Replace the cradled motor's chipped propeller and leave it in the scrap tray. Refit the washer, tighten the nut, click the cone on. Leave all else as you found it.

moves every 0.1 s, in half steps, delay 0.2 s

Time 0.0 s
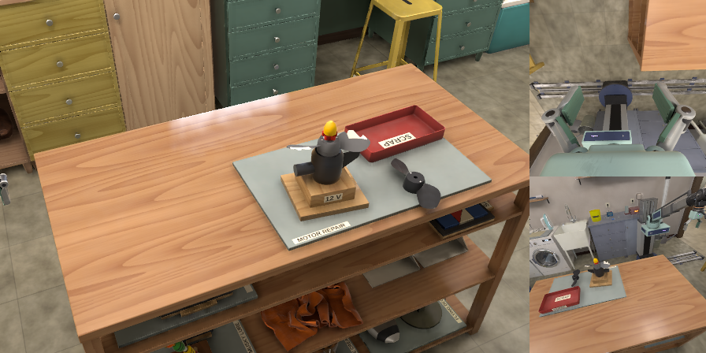C540 R370681442500600500590500543096e378635421

hold
R500496500
R500482500e500482500
R500464500e500464500
R500444500e500444500
R500434500e500434500
R500432500e501432503
R500436500e500436500
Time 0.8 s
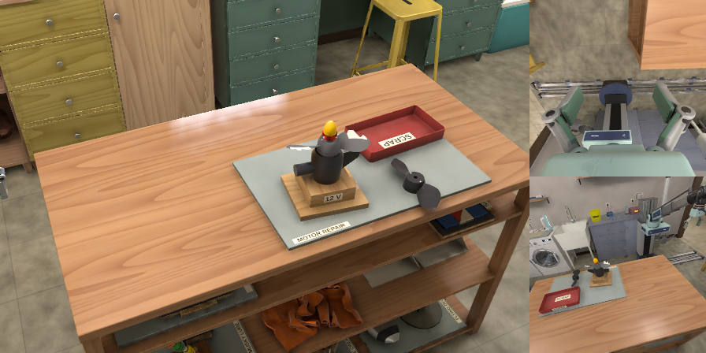C540 R370676442500600500590500543096e378630421

R500444500e500444500
R500456500e500454500
R500474500
hold
hold
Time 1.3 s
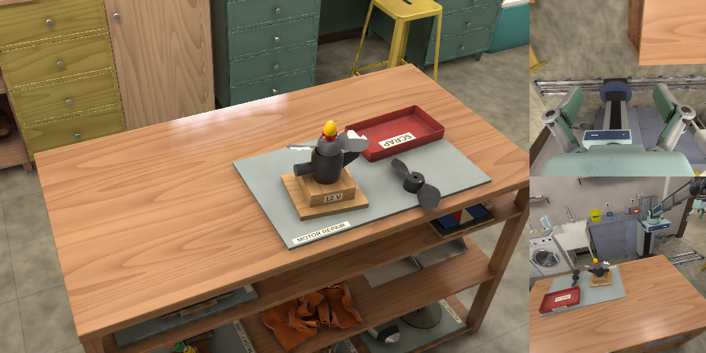C540 R370664442500600500590500543096e378618421

hold
hold
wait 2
B500497500
B500493500
B500486500
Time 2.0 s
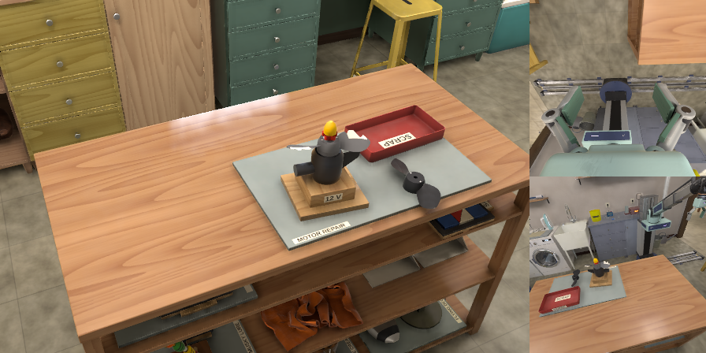C540 R370662442500600500590500543096e378616421

B500480500
B500473500
B500468500
B499462500
B499457500
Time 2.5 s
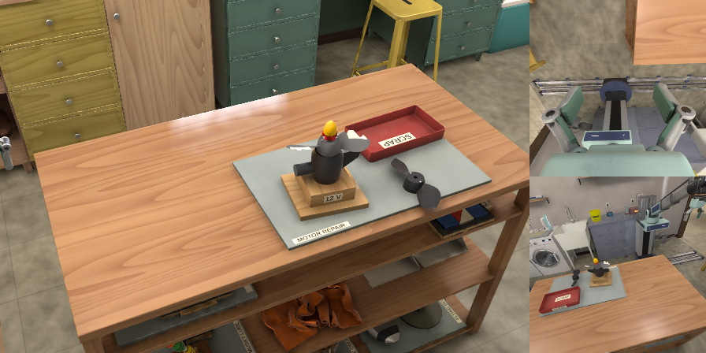C540 R377662445500600500590500543096e385616424

B500452499
B500448499
B499443500
B500439500
B500435500
